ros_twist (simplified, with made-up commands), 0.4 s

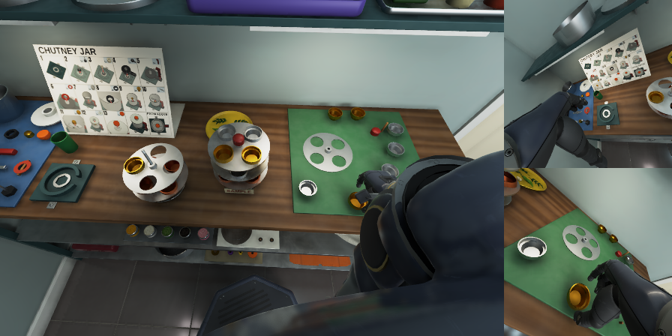R 238 -433 62, 0 0 -100, 90 -43 0, 42, tips 15 7 124, 14 87 125, 6 43 74, -10 41 66, -21 39 60. L 485 367 394, 0 0 -100, -100 0 0, 96, tips 15 12 123, 21 -106 124, 4 -106 125, -13 -107 122, -28 -104 102. Base. Head -22 57. Camera 97 -26 656, 50 -21 -84, -38 -92 0

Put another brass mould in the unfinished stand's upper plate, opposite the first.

right_twist: {linear: {x: 0.000, y: 0.000, z: -0.048}, angular: {x: 0.00, y: 0.00, z: 0.00}}
right_gripper: {position: 0.036}
right_thumb: {thumb_x: 0.000, thumb_y: 0.011, thumb_z: 0.000}
right_index: {index_x: 0.000, index_y: -0.010, index_z: 0.000}
right_middle: {middle_x: 0.000, middle_y: 0.000, middle_z: 0.000}
right_ring: {ring_x: 0.000, ring_y: 0.000, ring_z: 0.000}
right_little: {little_x: 0.000, little_y: 0.000, little_z: 0.000}
left_twist: {linear: {x: 0.000, y: 0.000, z: 0.000}, angular: {x: 0.00, y: 0.00, z: 0.00}}
left_gripper: {position: 0.096}
left_thumb: {thumb_x: 0.000, thumb_y: 0.000, thumb_z: 0.000}
left_index: {index_x: 0.000, index_y: 0.000, index_z: 0.000}
left_middle: {middle_x: 0.000, middle_y: 0.000, middle_z: 0.000}
left_ring: {ring_x: 0.000, ring_y: 0.000, ring_z: 0.000}
left_little: {little_x: 0.000, little_y: 0.000, little_z: 0.000}
cmd_vel: {linear: {x: 0.000, y: 0.000}, angular: {z: 0.000}}
head: {pan: 0.00, tilt: 0.00}
